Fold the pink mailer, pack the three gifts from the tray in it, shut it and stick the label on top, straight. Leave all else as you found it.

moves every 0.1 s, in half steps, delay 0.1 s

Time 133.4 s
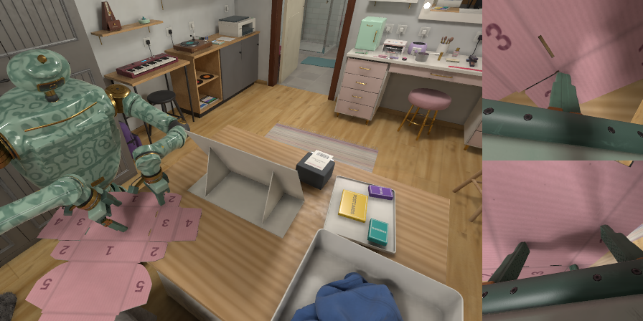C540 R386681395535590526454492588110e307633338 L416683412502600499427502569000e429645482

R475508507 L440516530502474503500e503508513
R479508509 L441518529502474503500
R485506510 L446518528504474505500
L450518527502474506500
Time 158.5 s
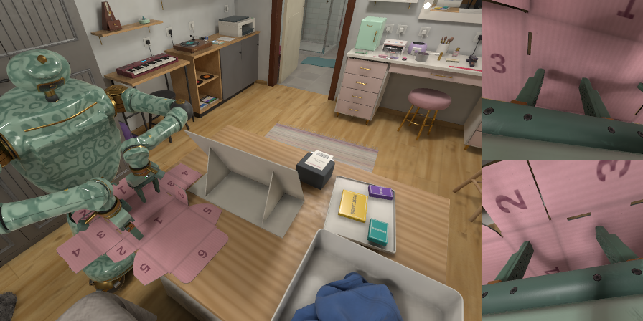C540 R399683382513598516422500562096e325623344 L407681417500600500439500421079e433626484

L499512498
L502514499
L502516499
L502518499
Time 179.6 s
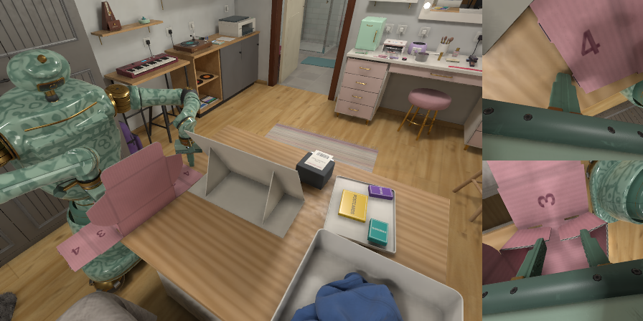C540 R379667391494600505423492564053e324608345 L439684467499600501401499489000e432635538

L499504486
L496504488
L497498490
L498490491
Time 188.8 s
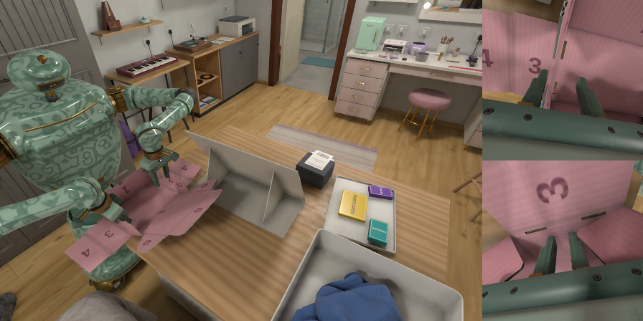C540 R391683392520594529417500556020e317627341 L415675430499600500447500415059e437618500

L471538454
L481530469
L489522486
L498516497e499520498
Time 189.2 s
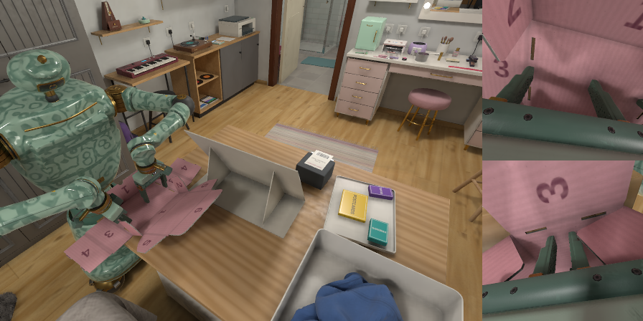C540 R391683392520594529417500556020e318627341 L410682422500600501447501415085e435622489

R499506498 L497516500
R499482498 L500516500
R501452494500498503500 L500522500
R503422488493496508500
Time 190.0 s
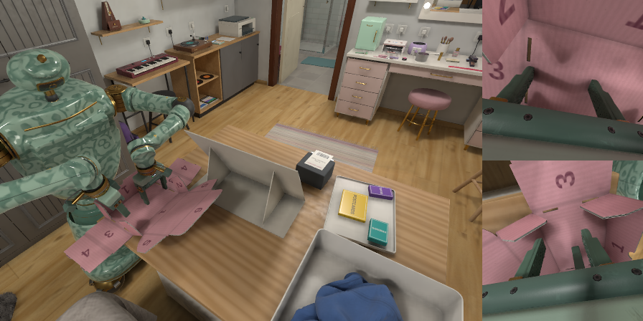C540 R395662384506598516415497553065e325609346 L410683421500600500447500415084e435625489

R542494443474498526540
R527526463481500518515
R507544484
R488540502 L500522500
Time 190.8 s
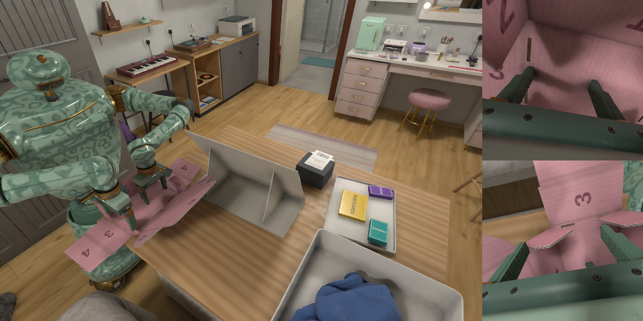C540 R395665380495600503416494553110e331606350 L410683421500600500447500415084e435625489

R454498526505500506500
R457504527506500511500
R462508523507500512500
R469512519508500514500
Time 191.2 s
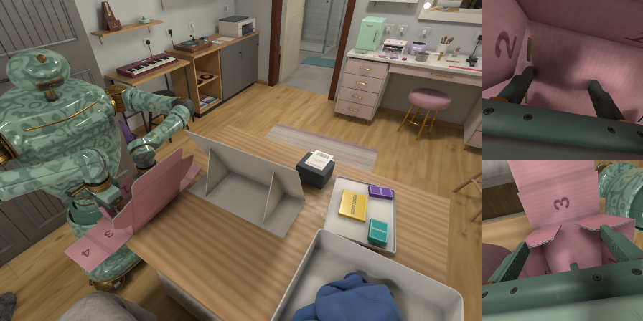C540 R387664385492600505416491553110e328605348 L410683421500600500447500415084e435625489

R474512516510500515500
R483512508
hold
hold
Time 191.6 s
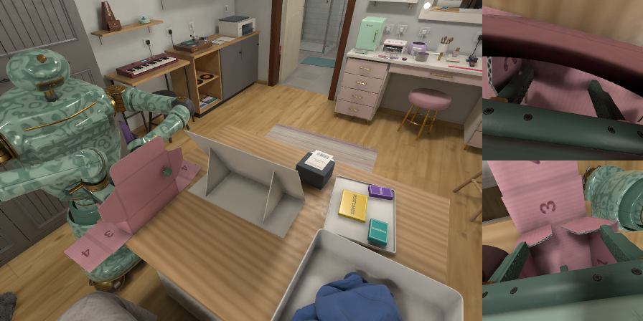C540 R383664387488599508416485553109e327605347 L410683421500600499447500415084e435625489

hold
R497516502502498503500
R495522504498498497500
R495522504496498495500
R497518502500498500500
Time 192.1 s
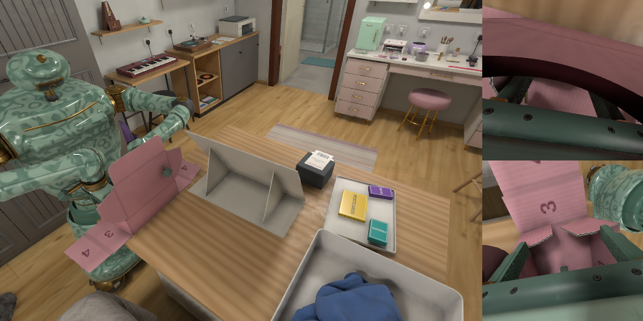C540 R383665388493600504416492553110e326606346 L410683421500600499447500415084e435625489

R500516503502498503500
R507518502502498503500
R512520503501498502492
R518520503500498500500
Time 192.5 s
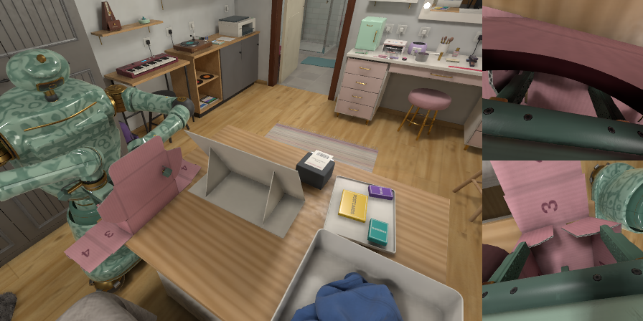C540 R384665388494600504416493553101e326606347 L410683421500600499447500415084e435625489

R518522503499498498493
R518522501498498494500
R514520502499498496492
hold
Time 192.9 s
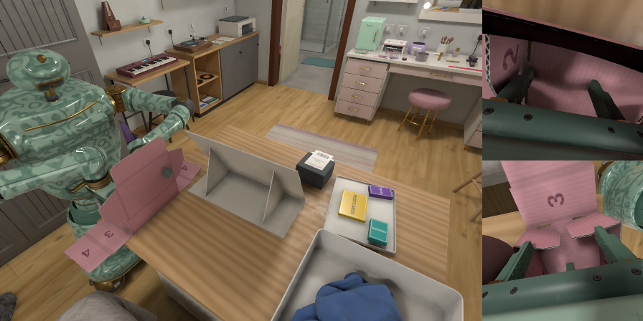C540 R387666388499600501415498553086e328606348 L410683421500600499447500415084e435625489

hold
R501518502
hold
hold
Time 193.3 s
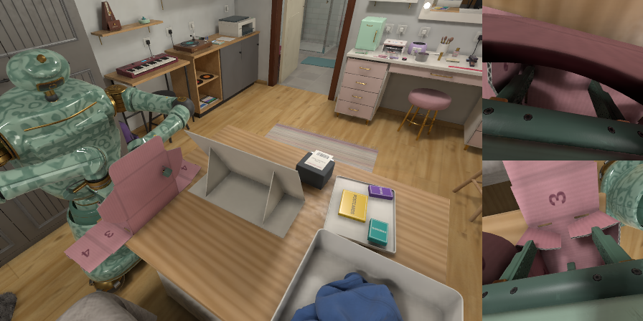C540 R387666388499600501415499553086e328606348 L410683421500600499447500415084e435625489

R500520500
L498516501
L498502501
L499488508503500500460
L501478517500500500460
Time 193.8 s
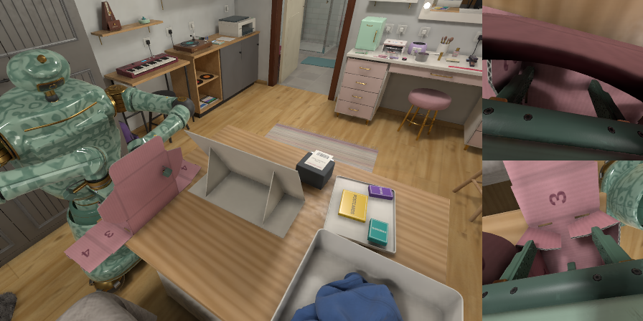C540 R388666388499600501415499553085e328606348 L410683422500600500447500415085e435625489

R498520501501498504500 L504460525500500500460
L505440529500500500474
L503428523500500500461
L498432517
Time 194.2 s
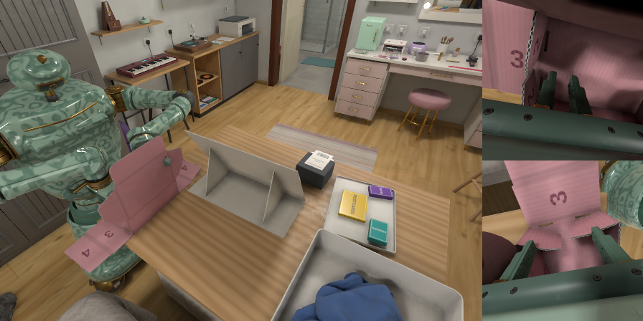C540 R388666388499600500415499553085e328606348 L410673427501600499447500415006e436618494

L502436522
L512438534
L526450551498506501500e505482560
L538472567494516502500
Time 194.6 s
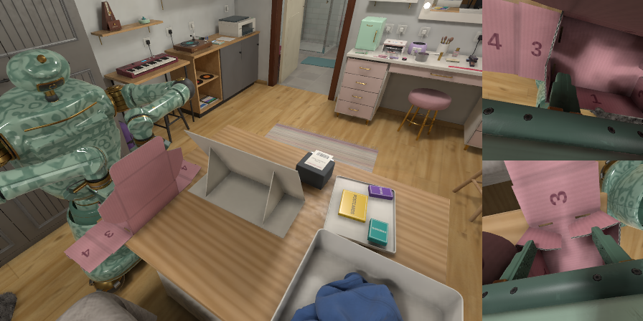C540 R388666388500600500415499553085e328606348 L412658434500600498446499416000e436608503

L546496576490524503500
L548510577487530503500
L547520575484534502500
L547524575484534502500
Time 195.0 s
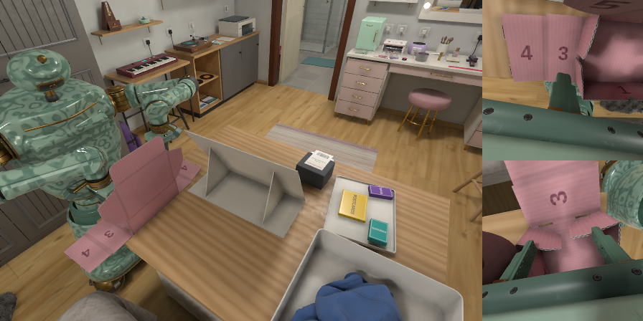C540 R388666388499600500415499553085e328606348 L421658448498600490432492427000e437613520

L547528572485534504500
L547530572485534504500
L546532571484534502500
L543534570484534502500
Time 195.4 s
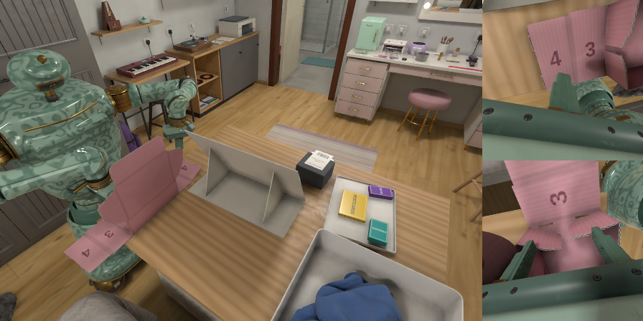C540 R388666388499600500415499553085e328606348 L432665466491597479416481450000e429624548

L535546557484534502500
L522566534483534504500
L509570511484530502500
L500560497488526502500
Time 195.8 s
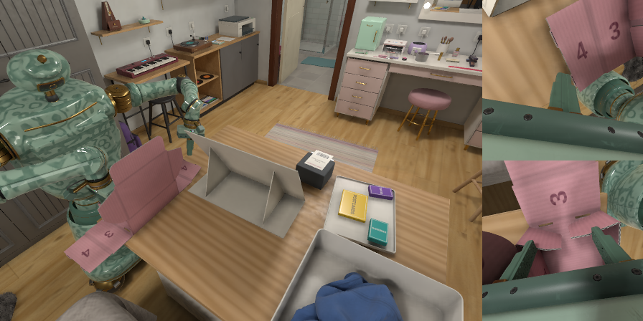C540 R388666388499600500415499553085e328606348 L437677474483594470407475474000e422627558

L498540494493516501500
L499518496497508500500
L499504498
hold
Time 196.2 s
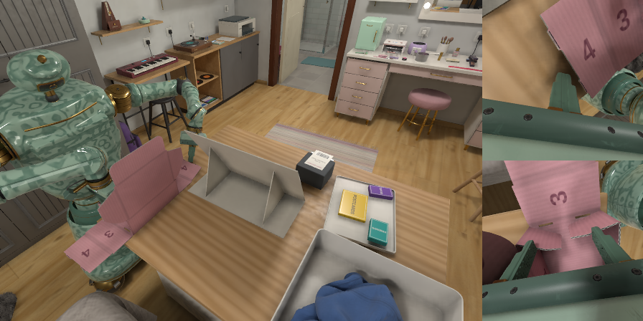C540 R388666388499600500415499553085e328606348 L436682473481593469405474482000e422628558

hold
R497520500504498505505 L502500499
R498522497
R496522495
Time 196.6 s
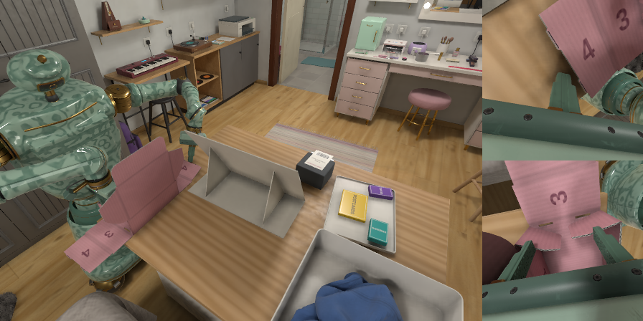C540 R388666388500600501415499553090e328606348 L436682473481593469405474482000e422628558

hold
hold
hold
L497502490
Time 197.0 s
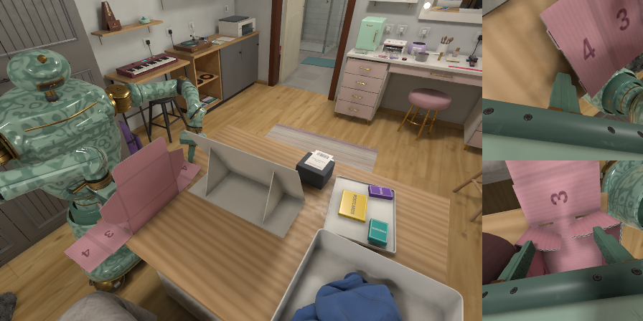C540 R388666388500600501415500552090e327606347 L436682473481593469405474482000e422629558

L492500481
L492492481
L496480488
L493470485
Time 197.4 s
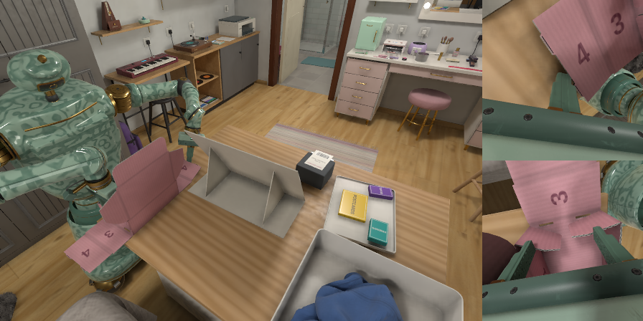C540 R388666388500600501415500552090e327606347 L435680471481593469405474482000e423629556

L491466479
L487464474
L483464470
L480466465
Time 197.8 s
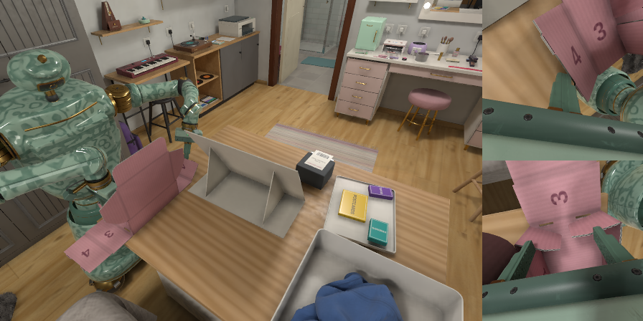C540 R388666388500600501415500552090e327606347 L433673467481593469405474482000e425628554

L479472461
L479480461
L478490463
L485520471502500499500
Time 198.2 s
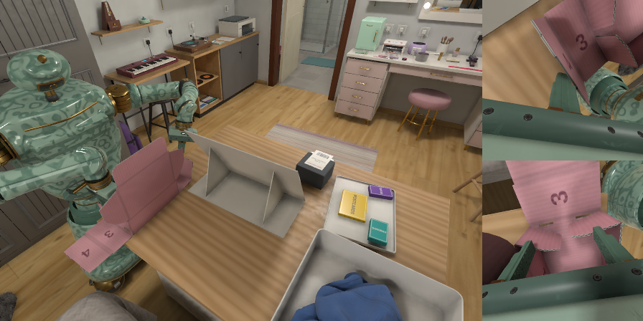C540 R388666388500600501415500552090e327606347 L428668460481593469405474482000e428627548

L488550479507500497500
L495554491518500491500
L499538498527500483500
L498510494532500479500
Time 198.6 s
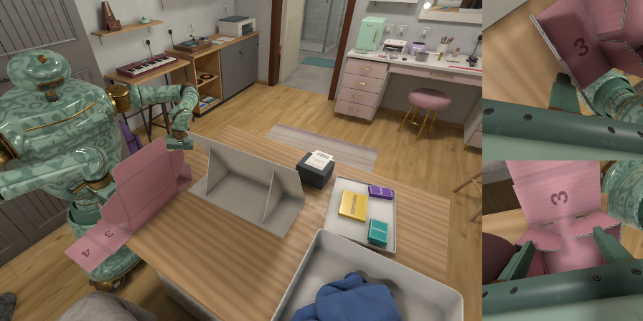C540 R388666388500600501415500552090e327606347 L427677457487597480404483479000e432630540

R496520498 L494486487532500479500
L494466479526500482500
L494460477520500487500
L496470483512500493500
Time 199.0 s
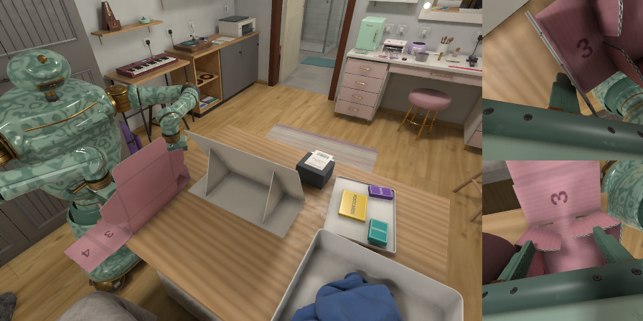C540 R388666388500600501415500552090e327606347 L425671454499600498403499477000e437623526

hold
hold
hold
L491480479500484500500
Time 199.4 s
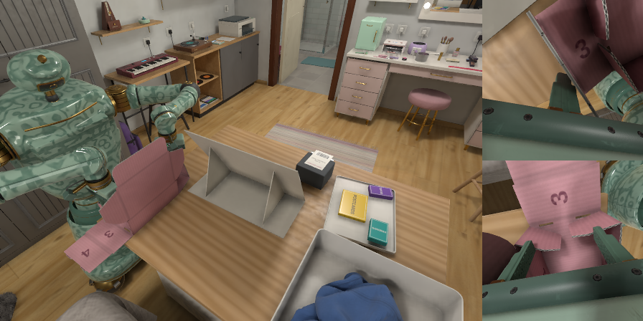C540 R388666388500600501415500552090e327606347 L425670453500600500403501477000e437622524

L479460461500468500500
L470456447500462500500
L468466441500460500500
L468478441499460498500
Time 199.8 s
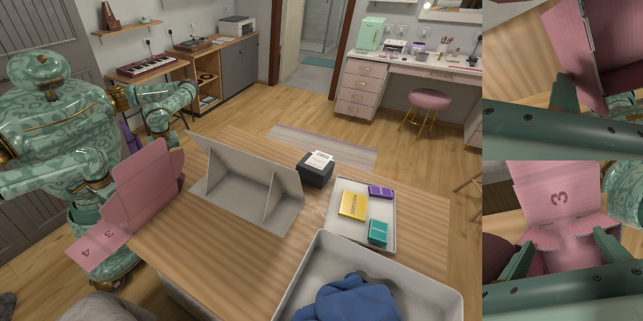C540 R388666388500600501415499553090e328606347 L419662444500600501411501454000e438613513

L468486444499460498514
L474494452498462501500
L479502461498462501528
L493506472495464494500
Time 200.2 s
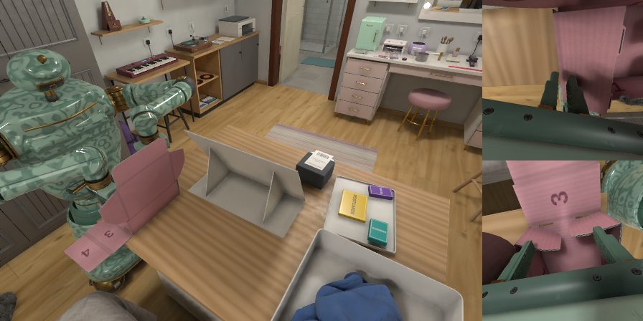C540 R388666388500600501415499552090e327606347 L413660434500600500427501431034e436608502

R496522498 L505508481490466488523
L513516482485468481500
L516528482483472478500
L519540482481484477500
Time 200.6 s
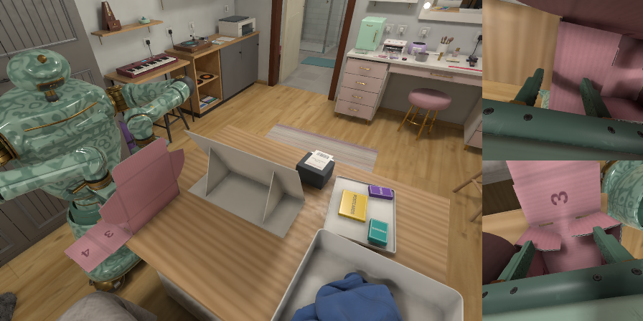C540 R388666388500600501415499552090e327606347 L415664431513599493445501416057e436607501

L520546484483494475490
L521548488484500474500
L522546490486500476490
L525542493486500476500
